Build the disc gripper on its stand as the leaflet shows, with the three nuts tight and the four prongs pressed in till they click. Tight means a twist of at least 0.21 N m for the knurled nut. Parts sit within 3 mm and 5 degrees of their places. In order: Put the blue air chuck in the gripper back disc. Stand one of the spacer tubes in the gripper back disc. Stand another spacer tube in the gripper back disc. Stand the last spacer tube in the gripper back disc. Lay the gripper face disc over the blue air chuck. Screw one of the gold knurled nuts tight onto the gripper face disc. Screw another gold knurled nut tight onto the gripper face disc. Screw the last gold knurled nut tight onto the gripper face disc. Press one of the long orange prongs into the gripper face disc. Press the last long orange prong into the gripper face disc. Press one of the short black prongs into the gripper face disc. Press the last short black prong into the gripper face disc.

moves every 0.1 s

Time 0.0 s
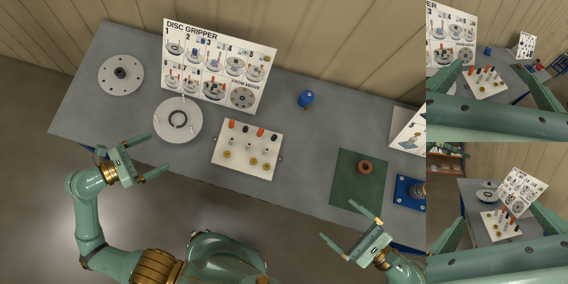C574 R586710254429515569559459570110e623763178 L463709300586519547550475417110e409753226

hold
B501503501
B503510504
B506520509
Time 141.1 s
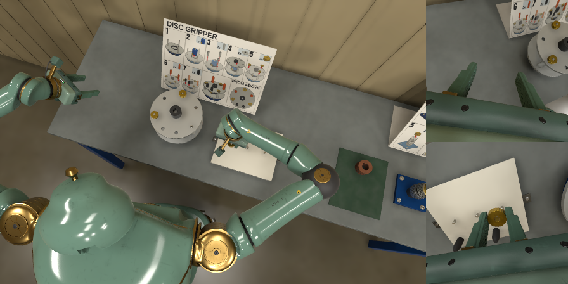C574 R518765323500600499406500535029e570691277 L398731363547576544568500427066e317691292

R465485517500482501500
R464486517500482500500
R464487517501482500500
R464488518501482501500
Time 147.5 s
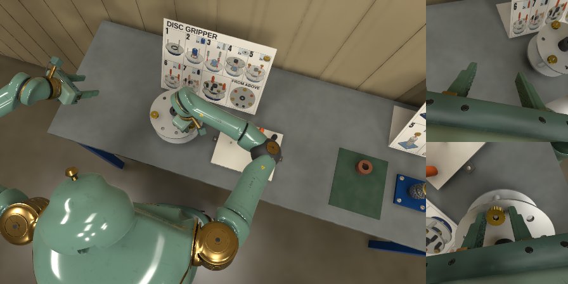C574 R482761338500600499435499424038e542719301 L398731363547576544568500427066e317692292

R500500499500467501500
R500500500500453500500
R501499500500448500500e502489501
R501499499500447501500
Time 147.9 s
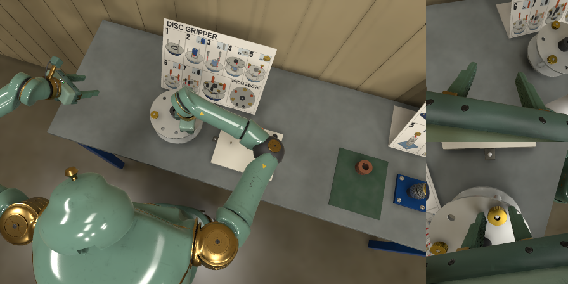C574 R482761338500600499500499400038e544715301 L398731363547576544568500427066e317691292

R500500499500448501500
R500500499500448500500
R500499500500448500500
R500499500500448501500
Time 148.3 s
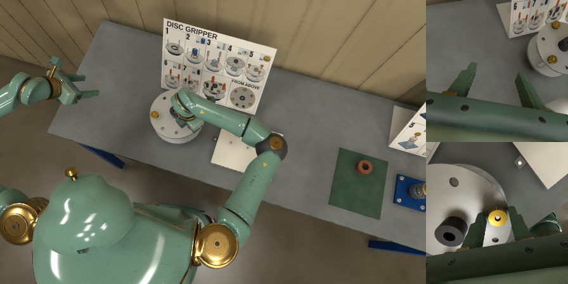C574 R482761338500600499572500430038e544709302 L398731363547576544568500427066e317691292

R500499499500448501500
R501499499500447500500
R501499500500447500500
R500499500499448501500
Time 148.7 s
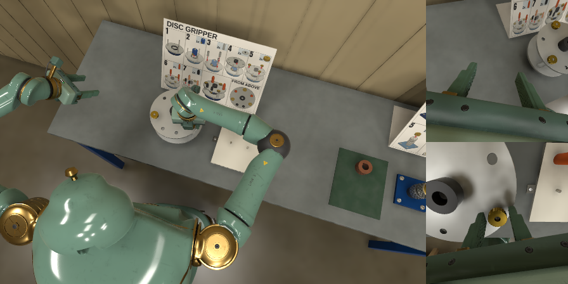C574 R482761338500600499600500504038e545703302 L398731363547576544568500427066e317691292

R500499500499448501500
R500499500500447501500
R500500499500448501500
R500500499500448501500
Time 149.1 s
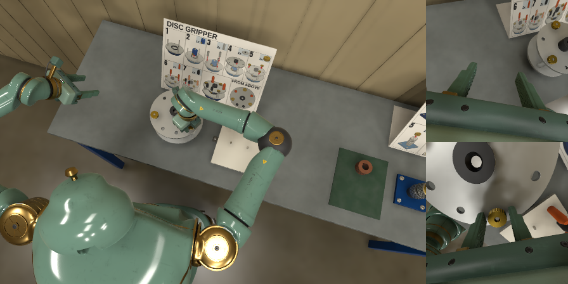C574 R482761338499600499567501574038e545698302 L398731363547576544568500427066e317691292

R500499499500448501500
R500499500500447500500
R500499500500447500500e498494501
R500499499499448501500
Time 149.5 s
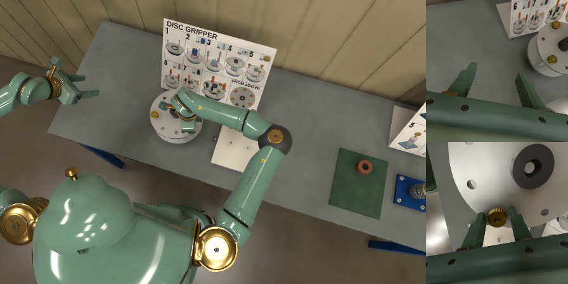C574 R482761338500600499492501600038e544694303 L398731363547576544568500427066e317691292

R501499500499448501500
R501499500500448501500
R500499499500448501500
R500500499500447500500
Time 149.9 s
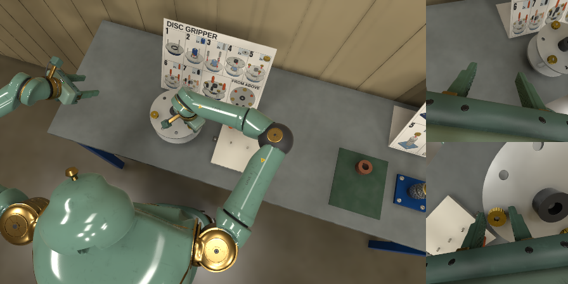C574 R482761338499600499423500563038e543690302 L398731363547576544568500427066e317691292

R500500500500448500500
R500499500500460501500
R500499499499481500500
hold
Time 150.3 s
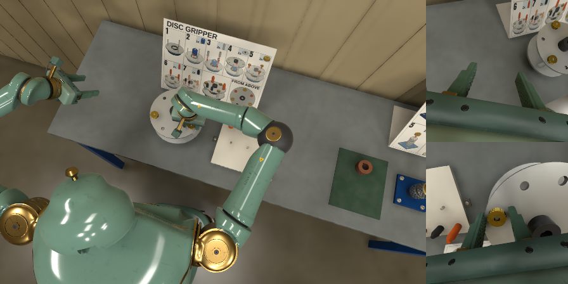C574 R482760338500600499402500521038e542687303 L398731363547576544568500427066e317691292

R500500500500500500500
R500500500500500500481
hold
hold
